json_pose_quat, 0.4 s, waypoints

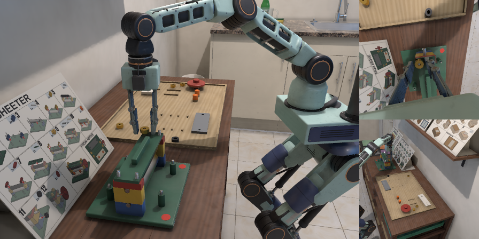R 631 226 144, 0 1 -100, -99 15 0, 37. Base. Camera 607 1027 548, -9 -90 -44, -99 10 -1
{"arm": {"position": [0.631, 0.226, 0.144], "rotation": [0.002, -0.652, 0.758, 0.002], "gripper": 0.037}, "base": [0.000, 0.000, 0.000]}

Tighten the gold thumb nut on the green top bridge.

{"arm": {"rotation": [0.001, -0.898, 0.440, -0.001]}}
